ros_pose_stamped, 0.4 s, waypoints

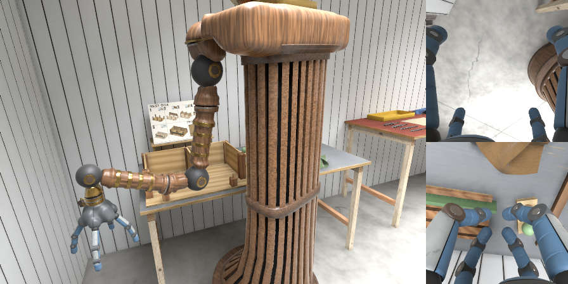R 448 -540 179, -1 1 -100, 84 55 0, 33, tips 0 -26 179, 26 0 179, 0 26 179, -26 0 179. L 160 720 80, 0 0 -100, 89 -45 0, 195, tips 0 110 179, 110 0 179, 0 -110 179, -110 0 179. Base. Camera -696 828 683, 76 -58 -30, -62 -78 -7
right_pose: {position: {x: 0.4485, y: -0.5404, z: 0.1786}, orientation: {x: -0.476, y: -0.879, z: -0.001, w: 0.005}}
right_gripper: {position: 0.0327}
right_thumb: {thumb_x: 0.0000, thumb_y: -0.0262, thumb_z: 0.1789}
right_index: {index_x: 0.0261, index_y: -0.0003, index_z: 0.1787}
right_middle: {middle_x: -0.0002, middle_y: 0.0262, middle_z: 0.1789}
right_ring: {ring_x: -0.0261, ring_y: -0.0004, ring_z: 0.1789}
left_pose: {position: {x: 0.1603, y: 0.7200, z: 0.0798}, orientation: {x: -0.852, y: -0.523, z: -0.001, w: 0.001}}
left_gripper: {position: 0.1954}
left_thumb: {thumb_x: 0.0000, thumb_y: 0.1097, thumb_z: 0.1789}
left_index: {index_x: 0.1098, index_y: 0.0000, index_z: 0.1788}
left_middle: {middle_x: 0.0000, middle_y: -0.1098, middle_z: 0.1788}
left_ring: {ring_x: -0.1098, ring_y: 0.0000, ring_z: 0.1788}
base: {forward: 0.0000, left: 0.0000, turn_left: 0.000}

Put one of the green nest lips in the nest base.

right_pose: {position: {x: 0.4234, y: -0.6732, z: 0.1140}, orientation: {x: -0.542, y: -0.840, z: -0.001, w: 0.002}}
right_gripper: {position: 0.0329}
right_thumb: {thumb_x: 0.0000, thumb_y: -0.0269, thumb_z: 0.1782}
right_index: {index_x: 0.0267, index_y: -0.0003, index_z: 0.1783}
right_middle: {middle_x: -0.0001, middle_y: 0.0263, middle_z: 0.1788}
left_pose: {position: {x: 0.1602, y: 0.7193, z: 0.0799}, orientation: {x: -0.852, y: -0.523, z: -0.001, w: 0.001}}
base: {forward: 0.0000, left: 0.0001, turn_left: 0.000}
